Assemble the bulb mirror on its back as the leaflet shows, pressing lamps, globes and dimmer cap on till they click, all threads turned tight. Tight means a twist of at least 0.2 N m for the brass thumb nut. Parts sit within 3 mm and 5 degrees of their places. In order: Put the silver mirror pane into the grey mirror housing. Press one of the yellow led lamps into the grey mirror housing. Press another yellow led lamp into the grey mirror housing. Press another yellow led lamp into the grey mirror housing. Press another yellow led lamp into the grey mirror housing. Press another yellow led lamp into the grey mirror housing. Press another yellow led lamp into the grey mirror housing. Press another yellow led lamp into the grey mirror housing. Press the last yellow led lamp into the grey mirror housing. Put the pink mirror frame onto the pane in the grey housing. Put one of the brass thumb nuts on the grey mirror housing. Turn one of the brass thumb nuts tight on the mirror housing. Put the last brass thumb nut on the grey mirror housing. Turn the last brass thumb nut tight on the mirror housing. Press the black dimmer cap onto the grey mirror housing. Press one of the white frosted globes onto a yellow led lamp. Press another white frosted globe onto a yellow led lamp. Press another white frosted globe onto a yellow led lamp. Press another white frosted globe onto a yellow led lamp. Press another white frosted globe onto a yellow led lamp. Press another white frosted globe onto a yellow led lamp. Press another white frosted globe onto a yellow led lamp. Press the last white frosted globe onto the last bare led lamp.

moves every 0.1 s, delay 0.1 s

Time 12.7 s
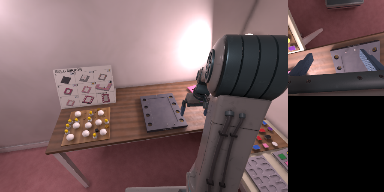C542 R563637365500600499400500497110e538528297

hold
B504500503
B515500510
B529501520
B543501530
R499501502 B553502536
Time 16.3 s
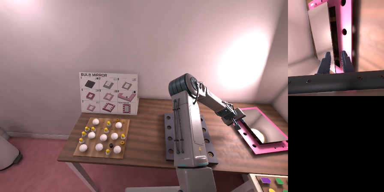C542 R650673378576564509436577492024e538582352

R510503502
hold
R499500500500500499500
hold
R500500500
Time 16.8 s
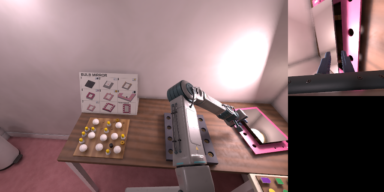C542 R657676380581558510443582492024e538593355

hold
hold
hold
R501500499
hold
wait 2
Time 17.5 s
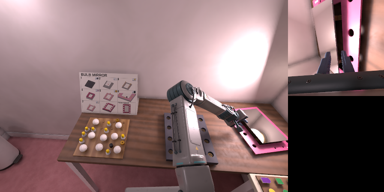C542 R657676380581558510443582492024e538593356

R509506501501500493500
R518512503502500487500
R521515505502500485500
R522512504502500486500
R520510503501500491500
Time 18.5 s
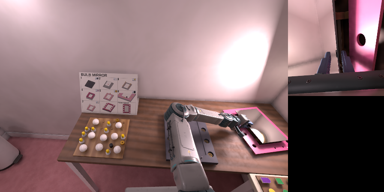C542 R673685382592538511463593495024e539629358

hold
R500500500500499500476
hold
hold
hold
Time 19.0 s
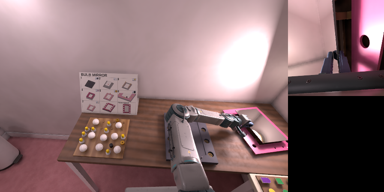C542 R674684382592537512464593495013e540630358

R499503500
R500495500500500503500
R500487500
R502482500
R504481500
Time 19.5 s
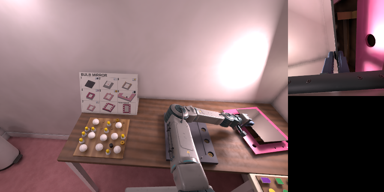C542 R674680382593534512466594495009e539629358

R504478500
R499476499
R486473498500501502500
R471477497500502501500
R458487497500502500500
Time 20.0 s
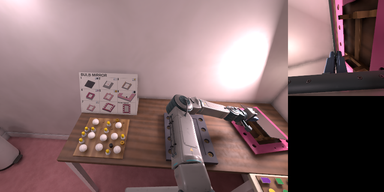C542 R673668382592538511463593495004e538614359

R451495495501502499500
R448499495500503499500
R448498495500503499500
R448499495500503498500
R447499494500503498500
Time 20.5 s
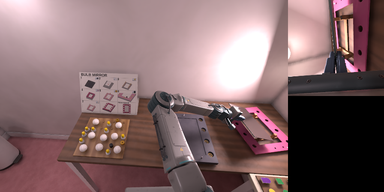C542 R648665379592539507461592497004e515608356

R447500495
R448500495501502499500
R448501494501503499500
R447501495500503499500
R447501495500502498500
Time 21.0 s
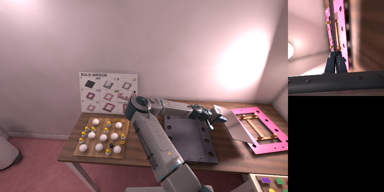C542 R619666377592539503461592499004e490607346

R448502495500502498500
R448502495500503499500
R448503495500503499500
R448503495
R447504495500502498500e468509468
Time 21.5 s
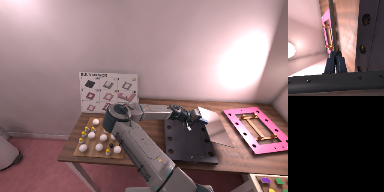C542 R594667374592539498461592500004e471605332

R448504494501503498500e472508469
R448505495501503499500e476504470
R448504495500502499500
R451504496500502499500
R470502497
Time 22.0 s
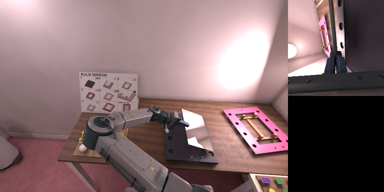C542 R563670371592539494461592502004e457605317

R490500499
hold
R501499500500500498500
hold
R500500500500500498500
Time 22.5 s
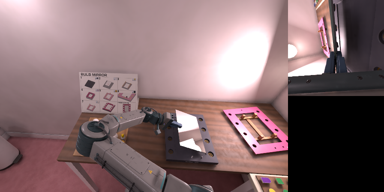C542 R555671370592539493461592503004e455606313

R502505500500500498500
R503511500
R503510500500500498500
R501507500
R500505500
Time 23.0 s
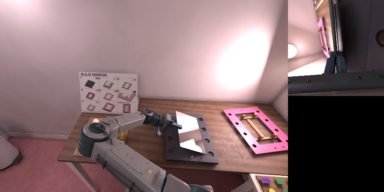C542 R556675370593537493463593503004e455609314

R500505500500500501510
R499507500500500507509
R498510499501500513513
R498510500502500516500
R498509500501500517509
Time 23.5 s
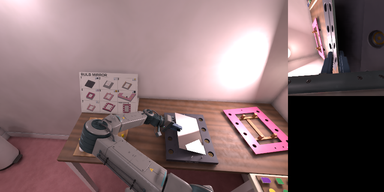C542 R556678371590544493457590503013e457605316

R496508500501500517500
R496508500501500517500
R495507500502500517500
R495507501502500517500
R495506500501500517500
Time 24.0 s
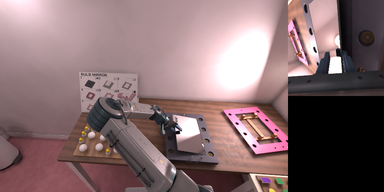C542 R554684370570571495429570505028e469584323

R495505501501500516503
R495503501501500510500
R495501500
R493500500
R492500500
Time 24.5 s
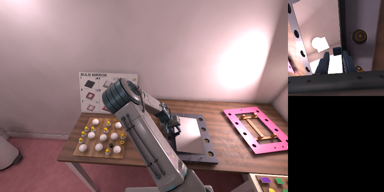C542 R552686371554584496416554506030e482571327

hold
R493500501
hold
hold
R496500500
R499499500
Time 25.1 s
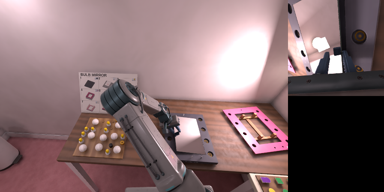C542 R551686371555584496417555506029e480572327

R499498500
hold
R496498500
R497499500
R496500500
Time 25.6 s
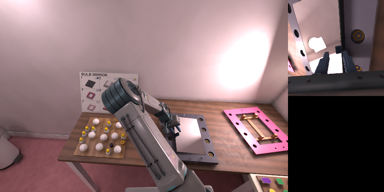C542 R551685371554584496416554506031e482571327

R495501500
R496501500
hold
hold
hold
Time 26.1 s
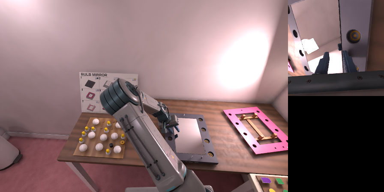C542 R549686371553584496416554506031e481571326

R500500500
R499500501
R498500501
hold
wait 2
R493479500500498507500
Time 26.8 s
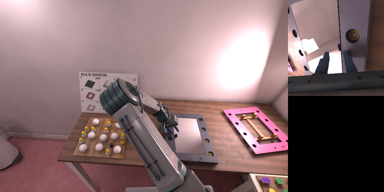C542 R549686371553584496416554506031e481571326

R485460500500496512500e525451481
R479459499500497511500
R470474498499498507500
R457488498499498507500
R449496496500498509500
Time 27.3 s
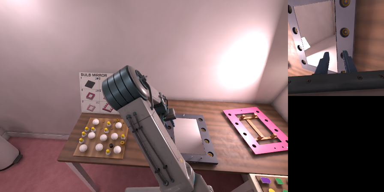C542 R537671371540592498408540501031e488555317

R445501496500497509500
R443503496500497509500
R443505496500497509500
R443506497500497510500e494500493
R444509496499497510500
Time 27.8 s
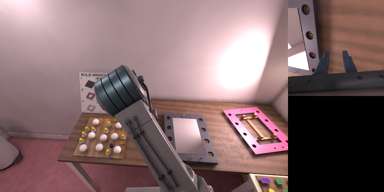C542 R507672369524597500403524497031e486550310

R444510496499497510500
R444511496500497510500
R445512496500498509500
R445513496499498509500
R449513496499497509500
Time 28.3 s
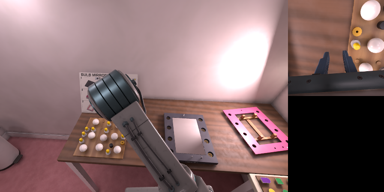C542 R477678367508600500401508492031e482553309

R468508498500498506500
hold
hold
hold
hold
